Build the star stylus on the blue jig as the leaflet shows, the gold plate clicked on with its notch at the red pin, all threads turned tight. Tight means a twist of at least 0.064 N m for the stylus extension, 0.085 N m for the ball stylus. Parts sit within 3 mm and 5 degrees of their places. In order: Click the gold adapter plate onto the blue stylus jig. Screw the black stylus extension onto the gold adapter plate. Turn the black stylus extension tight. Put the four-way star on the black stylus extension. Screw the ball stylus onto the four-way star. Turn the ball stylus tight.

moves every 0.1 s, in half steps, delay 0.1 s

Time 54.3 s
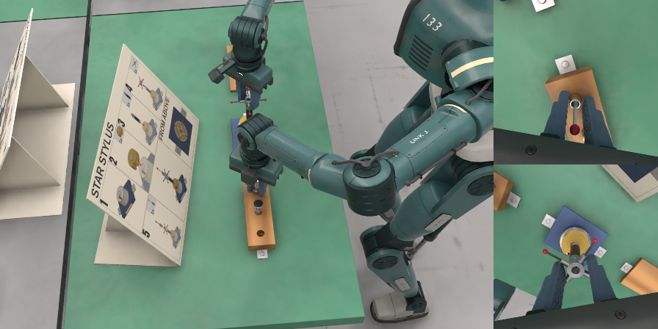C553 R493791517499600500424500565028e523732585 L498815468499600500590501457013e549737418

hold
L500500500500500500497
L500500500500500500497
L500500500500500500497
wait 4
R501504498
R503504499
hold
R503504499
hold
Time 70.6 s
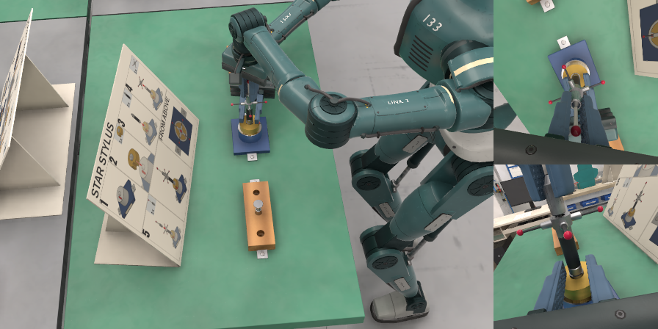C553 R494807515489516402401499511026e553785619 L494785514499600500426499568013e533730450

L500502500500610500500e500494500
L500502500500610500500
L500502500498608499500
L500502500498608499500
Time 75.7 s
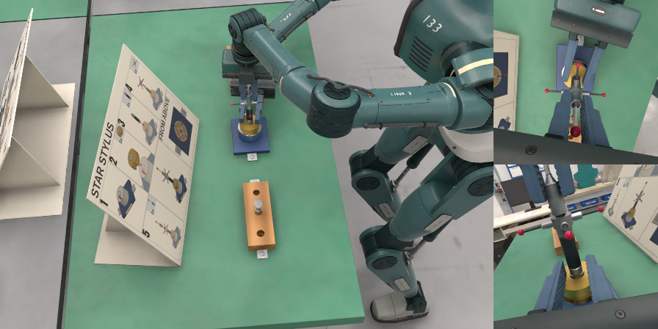C553 R494807515489516402401499511026e553785619 L494785514500600500600500494013e534724451

L498502499500548500497
L498502499500588500497
L498502499500608500500
L498502499500612500500
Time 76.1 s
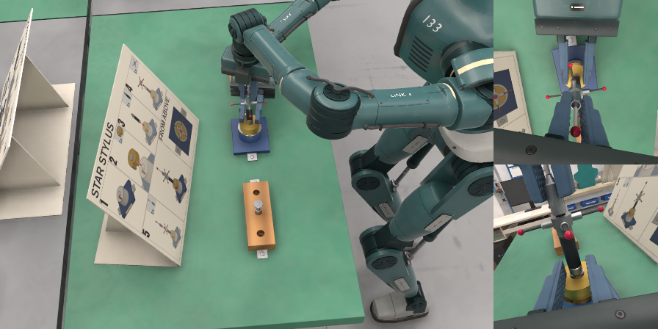C553 R494807515489516402401499511026e553785619 L494785514500600500588500452013e533725451

L498502499500612500500
L497502501500610500500
L497502501500612500500
L497502501500612500500
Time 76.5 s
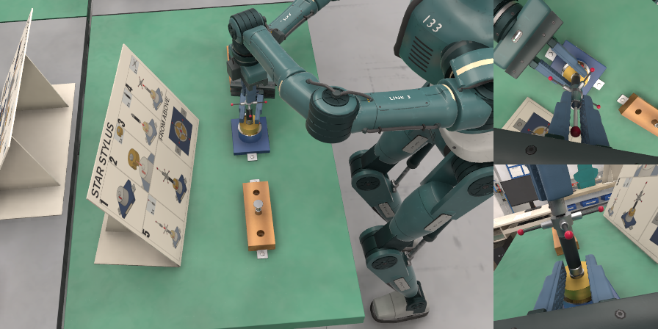C553 R494807515489516402401499511026e553785619 L494785514500600500523500403013e533727451

L498502499500612500500e501498498
L498502499500612500500
L497502501500612500500
L497502501500610500500
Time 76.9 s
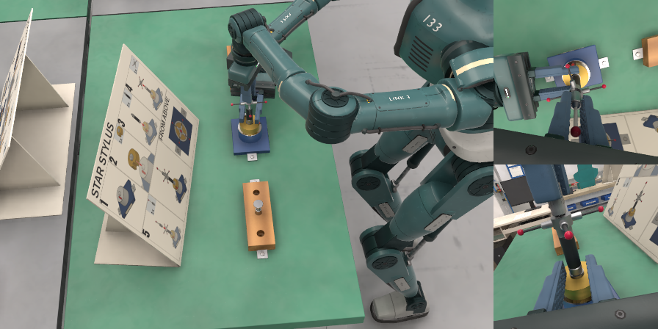C553 R494807515489516402401499511026e553785619 L494785514500600500443500418013e533728451

L497502501500612500500
L497502501500612500500
L497502501502612501500
L497502501502612501500
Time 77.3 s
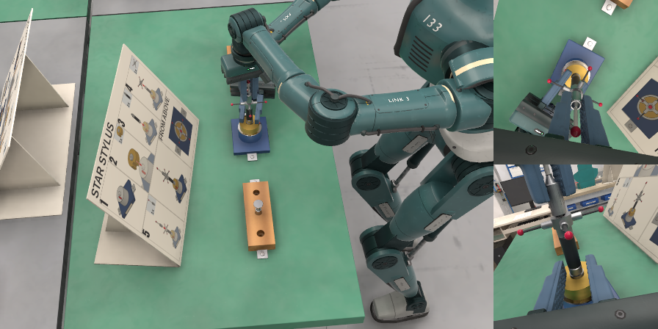C553 R494807515489516402401499511026e553785619 L494785514500600500401500488013e533729451

L497502501500612500500
L497502501500612500500
L497502501500610500500
L497502501500610500500
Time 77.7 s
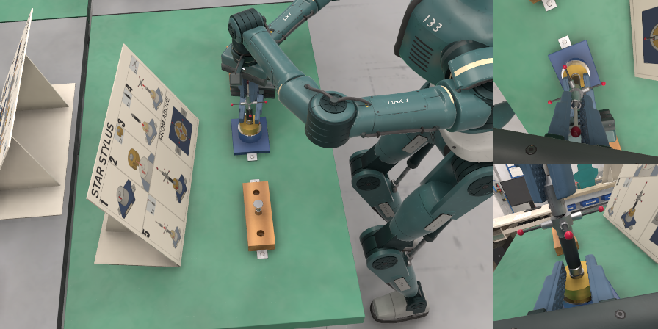C553 R494807515489516402401499511026e553785619 L494785514500600500424500565013e533730451

L497502501500612500500
L498502499500612500500
L498502499500612500500
L497502501500610500500
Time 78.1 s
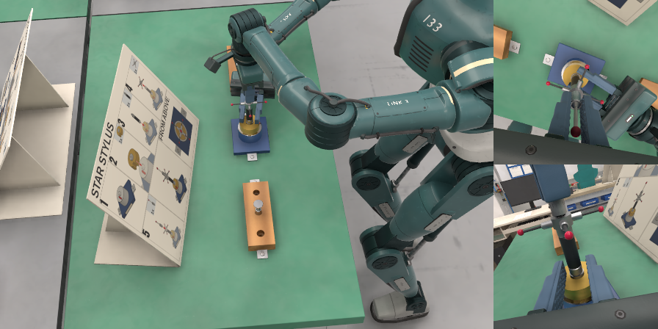C553 R494807515489516402401499511026e553785619 L494785514500600500498500600013e533732451

L497502501500612500500e499498502
L497502501500604500509
L498502499500564500500
L498502499500524500500
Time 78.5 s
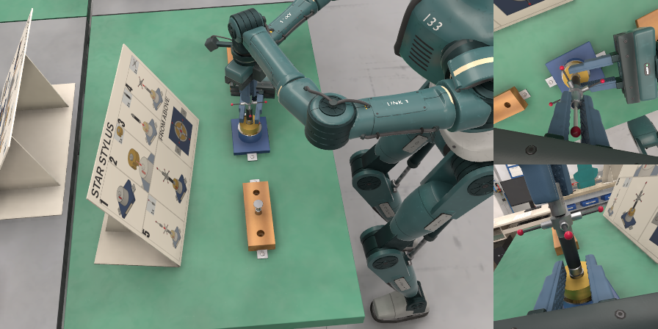C553 R494807515489516402401499511026e554785619 L494785514500600500568500573021e533732451

hold
hold
hold
L500500500500452500500
